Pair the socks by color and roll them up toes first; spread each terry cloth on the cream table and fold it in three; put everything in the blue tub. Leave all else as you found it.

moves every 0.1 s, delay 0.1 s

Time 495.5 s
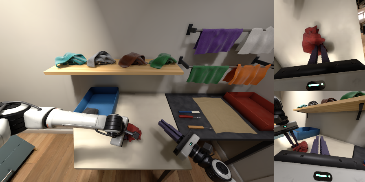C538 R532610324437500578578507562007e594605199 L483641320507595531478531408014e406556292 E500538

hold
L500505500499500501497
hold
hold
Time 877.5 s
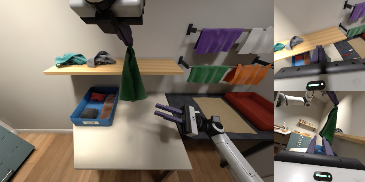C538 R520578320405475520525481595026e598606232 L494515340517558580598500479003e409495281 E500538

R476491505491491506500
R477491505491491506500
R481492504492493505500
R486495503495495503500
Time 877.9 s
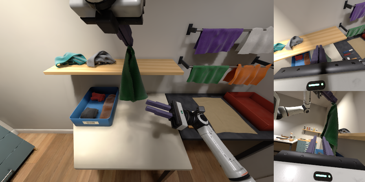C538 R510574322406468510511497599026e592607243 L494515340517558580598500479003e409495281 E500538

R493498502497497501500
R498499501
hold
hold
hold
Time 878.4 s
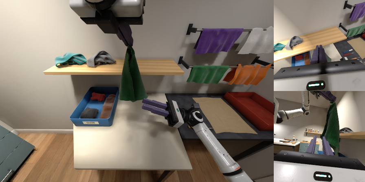C538 R507573323406466508508501600026e590607246 L494515340518558580598500478003e409496281 E500538

hold
R498499501498500501500
R495498502495499501500
R492497502492499501500
R490496503490498501500
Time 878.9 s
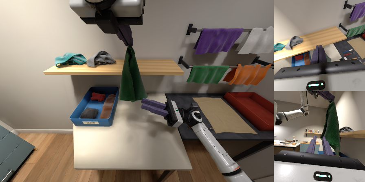C538 R505573324406466509507506600026e589607246 L494515340518558580598500479003e409496281 E500538

R490496503490498501500
R489495503492499501500
R489495502
R489496502
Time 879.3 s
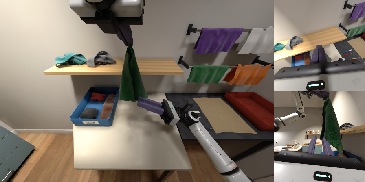C538 R500571325407466511505519598026e589607248 L494515340518558580598500479003e409496281 E500538

R489496502
R489496502
R489496501
R489496500
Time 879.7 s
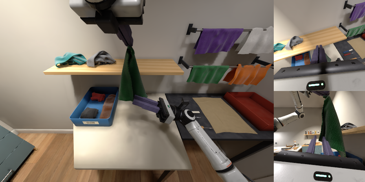C538 R496569326407466511505519598026e587607250 L494515340518558580598500479003e409496281 E500538

R491497500
R494498501
R497499500
hold
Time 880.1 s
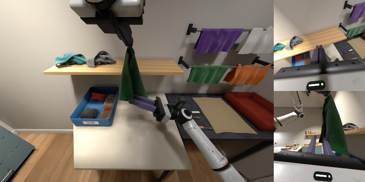C538 R492568326407466511505519598026e585607251 L494515340518558580598500478003e409496281 E500538

hold
hold
hold
R500500500500500500492
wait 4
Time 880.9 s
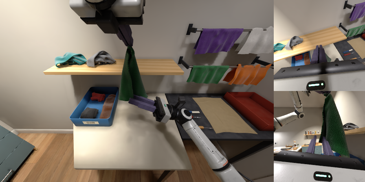C538 R492568326407466511505519598021e585607251 L494515340518558580598500478003e409496281 E500538

R500500500500500500492
hold
R500500500500500500496
hold
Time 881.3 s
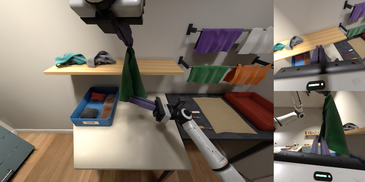C538 R492568326407466511505519598004e585607251 L494515340518558580598500478003e409496281 E500538

R500500500500500500497
hold
hold
hold
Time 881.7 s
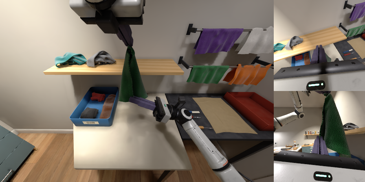C538 R492568326407466511505519598003e585607251 L494515340518558580598500478003e409496281 E500538

hold
hold
hold
R505498499500500497500 L499502500
R512497498500500493500 L497504501499499500500
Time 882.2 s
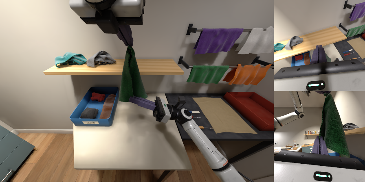C538 R492568326407466511505519598003e585607251 L494515340518558580598500478003e409496281 E500538

R519496498501500490500e533483504 L496507501499498500500
R523495498501500487500e538477505 L495509502498497501500
R524495498501500486500 L494511503498497501500
R524496499501501486500 L494512503497497500500
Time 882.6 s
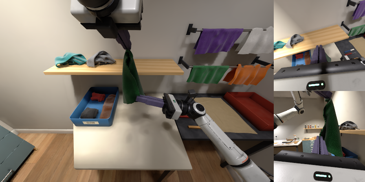C538 R501566325402483511508517598003e597600253 L492519341514559579598500482003e409496281 E500538

R523497500500501485500 L494513503497497500500
R522498502499501485500 L494514504497497501500
R522499506498501485500 L494516505496497501500
R522499510498502486500 L494517505495497500500
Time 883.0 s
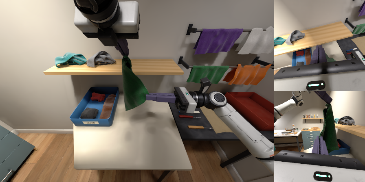C538 R511565325401505512513515598003e611588255 L489525343511563577599500486003e409498282 E500538

R522499513497502485500 L493519506495497500500
R522500514497502485500 L493520506495497500500
R521501516497503485500 L494520507495497500500
R519501517497503485500 L494520507495497501500
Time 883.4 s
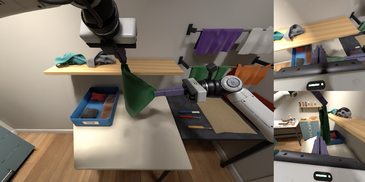C538 R521564331405528514519516597003e618576260 L486533345507569572600499491003e409501284 E500538

R516500516497502485500 L495520506496497501500
R512501515498502485500 L495518506496497500500e502504503
R509501514501501486500 L496517506496497500500e501504503
R506501513504499487500 L497517506496498500500e501505503
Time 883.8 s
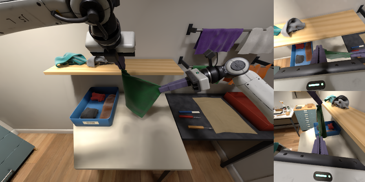C538 R527565338414549515525514596003e618567267 L484542348503574568600500495003e409504286 E500538

R505501512506497487500 L497517506496499500500e501507504
R505501512508496487500 L497516506496499500500
R505500512509496487500 L497515505497498500500
R504501512508496488500 L497515505497498500500
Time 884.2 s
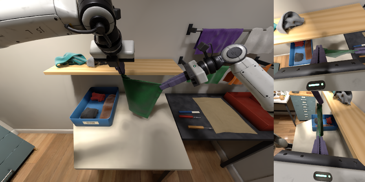C538 R530565343424563517522500598003e614560275 L483549351502578563600500497003e410507288 E500538

R504501511508496488500 L497515505496499500500
R504501512508496487500 L497515505496499500500
R504501512508496487500 L498515505497498500500
R504500512508496487500 L498515505497498500500
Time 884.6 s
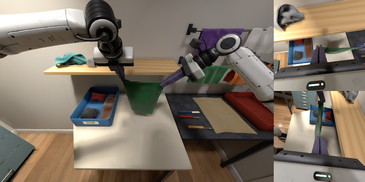C538 R531566348437575521514485598003e611555280 L481556353501581559600499499003e410510290 E500538

R504500511508496487500 L499514505497499500500
R504501511508496488500 L499513505497499500500
R503501509506497490500 L499510504497499501500
R502500506504497493500 L499507503498499501500
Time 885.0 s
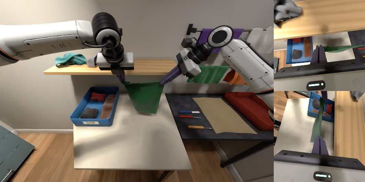C538 R533566353450583526504472596003e607550285 L481562355500584555600499501003e411513291 E500538

R501500503 L499504501499499500500
R501500501501500499500
hold
R501499500501500500500
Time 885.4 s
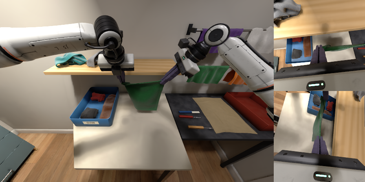C538 R533566354453584527501470595003e605548286 L481564356499585553600500502003e412514292 E500538

hold
R500500500
hold
hold
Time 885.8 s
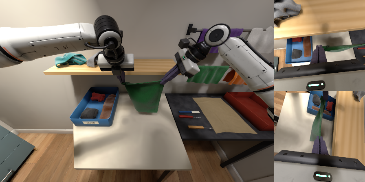C538 R533566354453584528501469595003e605548286 L481564356499585553600500502003e412514292 E500538

hold
hold
hold
hold
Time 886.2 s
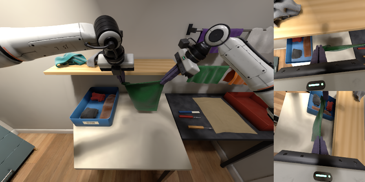C538 R533566354453584528501469595003e605549286 L481564356499584553600500502003e412514292 E500538

hold
hold
hold
hold
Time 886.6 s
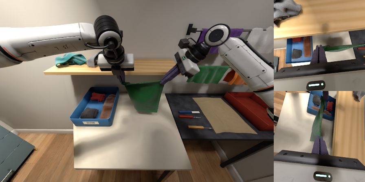C538 R533566354453584528501469595003e605549286 L481564356499584553600500502003e412514292 E500538

hold
hold
hold
hold
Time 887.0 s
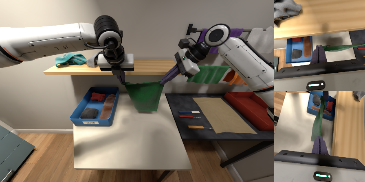C538 R533566354453584528501469595003e605549286 L481564356499584553600500502003e412514292 E500538

hold
hold
hold
hold
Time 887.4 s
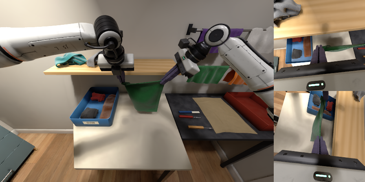C538 R533566354453584528501469595003e605549286 L481564356499584553600500502003e412514292 E500538

hold
hold
hold
hold
